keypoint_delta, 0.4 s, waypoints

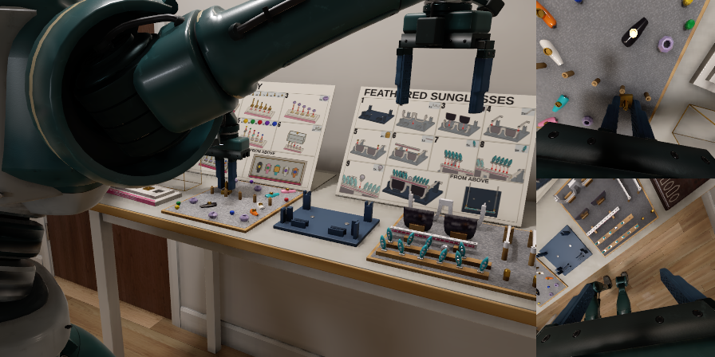R 248 80 680, 0 100 0, 61 0 -79, 110. L -102 343 1107, 0 100 0, -90 0 44, 20. Base. Camera 376, 0 28 96, 100 -1 0

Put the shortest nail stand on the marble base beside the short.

L500500500518500491482500508 B500500500
